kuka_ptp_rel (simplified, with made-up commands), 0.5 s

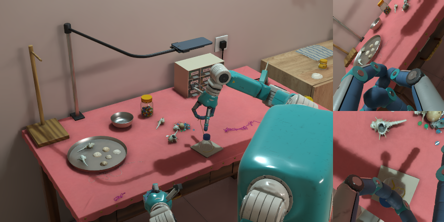R joints 33 63 -7 119 -104 99 7, 450 -342 123, 29 21 -93, -75 -56 -36, 0, tips 0 -4 111, 87 0 116, 0 5 111, -87 0 116. L joints 8 36 -9 134 -112 49 -110, 417 148 119, 54 -81 -24, -83 -56 1, 0, tips 0 6 123, 12 0 124, 0 -6 122, 17 0 79. Torso joints 324. Camera -106 1186 1106, 36 -78 -50, -91 -42 0

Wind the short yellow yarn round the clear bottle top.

R: PTP_REL {A1 5.38, A2 -3.57, A3 -10.48, A4 1.32, A5 -3.77, A6 0.14, A7 10.38}
